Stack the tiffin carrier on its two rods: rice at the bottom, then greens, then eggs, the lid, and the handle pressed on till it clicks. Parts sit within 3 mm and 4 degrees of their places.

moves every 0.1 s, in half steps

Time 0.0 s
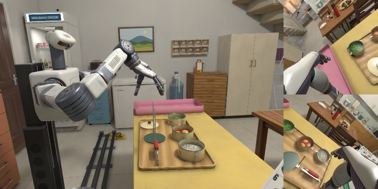C513 R504542454500600500600500505096t515488623i521606624m504606625r487607622l472604602e444532388 L499540587500600500400500495096t515512623i521394624m504394625r487393622l472396602e426537636

hold
R500496500 L500496500
R500486500e500486500 L500486500e500486500
R500472500e500472500 L500472500e500472500
R500458500e500458500 L500458500e500458500
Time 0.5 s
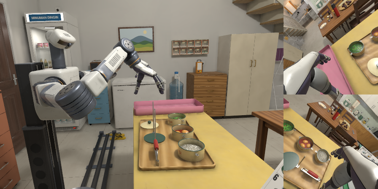C513 R504539454500600500600500505096t515488623i521606624m504606625r487607622l472604602e444530388 L499538587500600500400500495096t515512623i521394624m504394625r487393622l472396602e426534636

R500448500e501452502 L498448501e502452499
R500446500e501452502 L500446500e503452497
R500454500e501458502 L500456500e503458497
R500462500e500464500 L500462500e501462502
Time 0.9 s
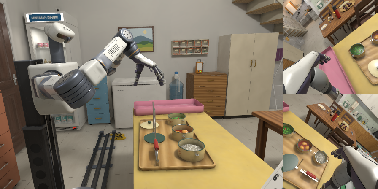C513 R504529454500600500600500505096t515488623i521606624m504606625r487607622l472604602e445521388 L499528587500600500400500495096t515512623i521394624m504394625r487393622l472396602e426525635

R500460500e500460500 L500460500e500460500
R500460500e500458500 L500458500e500458500
R500456500e500456500 L500456500e500458500
R500458500e500458500 L500458500e500458500
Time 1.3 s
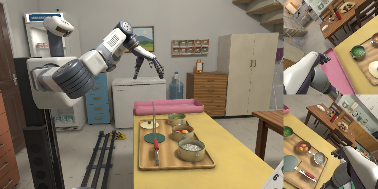C513 R504522454500600500600500505096t515488623i521606624m504606625r487607622l472604602e445513388 L499520587500600500400500495096t515512623i521394624m504394625r487393622l472396602e427518635

R500460500e500460500 L500460500e500460500
R500462500e500462500 L500464500e500462500
R500464500e499462498 L500464500e500462500
R500460500e500460500 L500460500e500460500
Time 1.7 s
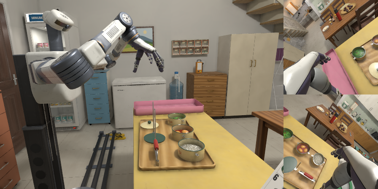C513 R504514454500600500600500505096t515488623i521606624m504606625r487607622l472604602e445505388 L499513587500600500400500495096t515512623i521394624m504394625r487393622l472396602e427510635

R500460500e500460500 L500460500e500460500
R500460500e500462500 L500462500e500460500
R500466500e499464498 L500466500e500464500
R500468500e499464498 L500466500e498464501
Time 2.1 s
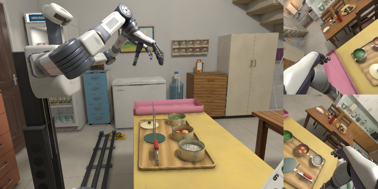C513 R504507454500600500600500505096t515488623i521606624m504606625r487607622l472604602e445498388 L499505587500600500400500495096t515512623i521394624m504394625r487393622l472396602e426503635

R500474500e497466497 L500472500e495464504
R500484500 L500484500
hold
hold
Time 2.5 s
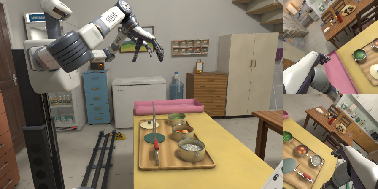C513 R503503454500600500600500505096t515488623i521606624m504606625r487607622l472604602e444494388 L499502587500600500400500495096t515512623i521394624m504394625r487393622l472396602e426498636

hold
hold
hold
B500499498
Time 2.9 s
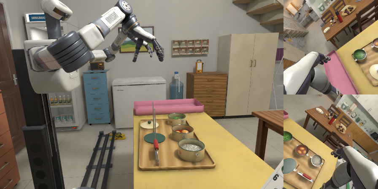C513 R504503454500600500600500505096t515488623i521606624m504606625r487607622l472604602e444494388 L499502587500600500400500495096t515512623i521394624m504394625r487393622l472396602e426498636

B500494489
B500486474
B500478459
B501471445
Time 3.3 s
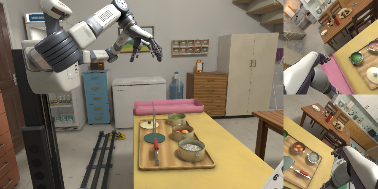C513 R500503442500600499600500498096t515488623i521606624m504606625r487607622l472604602e437494378 L504502575500600499400500502096t515512623i521394624m504394625r487393622l472396602e434498627

B503465435
B504461428
B506459424
B509460424
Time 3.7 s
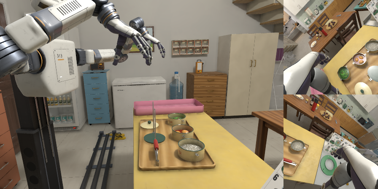C513 R486503400500600500598500478096t515488623i521606624m504606625r487607622l472604602e412494351 L517502529500600500402500522096t515512623i521394624m504394625r487393622l472396602e459498595

B511463427
B511467434
B510473445
B509480459
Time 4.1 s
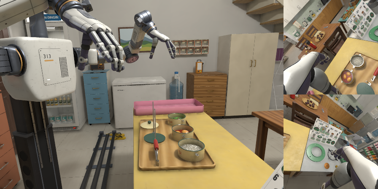C513 R469504363500600500592500460096t515488623i521606624m504606625r487607622l472604602e386494331 L523502484500600501408500540096t515512623i521394624m504394625r487393622l472396602e479498561

B506488473
B502495489
hold
hold
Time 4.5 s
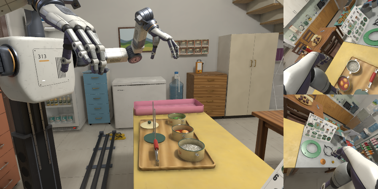C513 R463503356500600500590500456096t515488623i521606624m504606625r487607622l472604602e380494327 L524501474500600500410500544096t515512623i521394624m504394625r487393622l472396602e483498552

R500498503
hold
hold
hold
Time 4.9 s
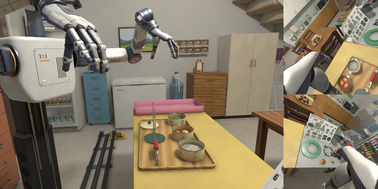C513 R464503356500600500590500456096t515488623i521606624m504606625r487607622l472604602e380494327 L524502474500600500410500544096t515512623i521394624m504394625r487393622l472396602e483498553

hold
hold
hold
hold
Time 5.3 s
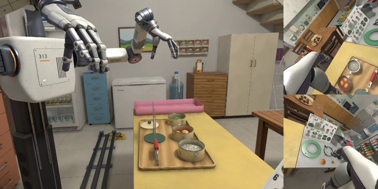C513 R464503357500600500590500456096t515488623i521606624m504606625r487607622l472604602e380494327 L524502475500600500410500544096t515512623i521394624m504394625r487393622l472396602e483498553

hold
Lt500503499i500496498m500498499
Lt500511495i500486493m500491496r500495498l500498499
Lt500518489i500481488m500485491r500489494l499493495
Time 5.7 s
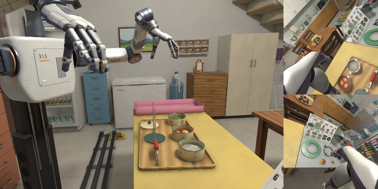C513 R464503356500600500590500456096t515488623i521606624m504606625r487607622l472604602e380494327 L524502474500600500410500544096t515515622i521392623m504391624r487392621l472395602e483498553

Lt500520485i500480486m500484488r500480487l498485488
Lt500514488i500486487m500485487r500484488l498483485
Lm500489491r500491492l499488488
Lr500494494
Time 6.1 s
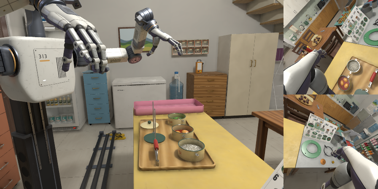C513 R464503356500600500590500456096t515488623i521606624m504606625r487607622l472604602e380494327 L524502474500600500410500544096t515535607i521372608m504372610r487374608l470379588e483498553

Ll499496495
L502504499t500501499l499497496
L509528492500494500500
L517558483501490502500l499497496
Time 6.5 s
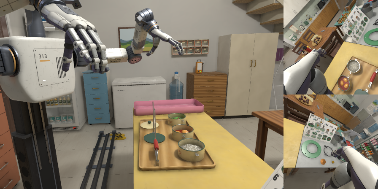C513 R463503356500600500590500456096t515488623i521606624m504606625r487607622l472604602e380494327 L524503474500600500410500543096t515536606i521370607m504370608r487370605l470378587e483499553

L526586475500484503500l499497496
L532600470501482504500
L533610468500480503500
L533612468500480503500
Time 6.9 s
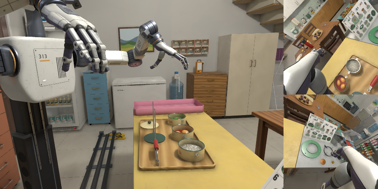C513 R464503356500600500590500456096t515488623i521606624m504606625r487607622l472604602e380494327 L530521469498600500406498533096t515536606i521370607m504370608r487370605l470377586e485505550

L532610470500480503500
L533610468500480503500e509536471
L533610468500480503500
L535610470501480502500
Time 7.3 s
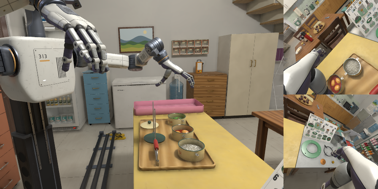C513 R464503356500600500590500456096t515488623i521606624m504606625r487607622l472604602e380494327 L536542463495600500402495520096t515536606i521370607m504370608r487370605l470377586e486513544

L532610470503480503500
L532608470500480503500
L532608470500480503500
L532610470500480503500e505538448
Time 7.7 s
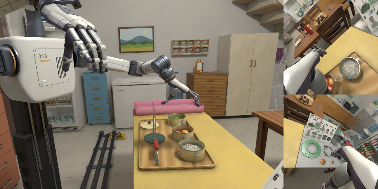C513 R464503356500600500590500456096t515488623i521606624m504606625r487607622l472604602e380494327 L542563457493600500400493506096t515536606i521370607m504370608r487370605l470377586e487522535

L532610470501480502500
L530608471501480502500
L530606471500482503500
L527602473500484503500
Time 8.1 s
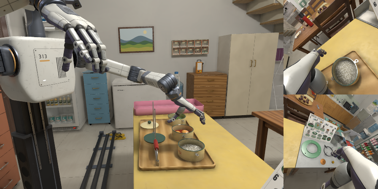C513 R464503356500600500590500456096t515488623i521606624m504606625r487607622l472604602e380494327 L548584451490600499401490493096t515536606i521370607m504370608r487370605l470377586e488530523

L524590479500486500500
L518572481500488500500
L514554488500492500500
L508538491500494500500
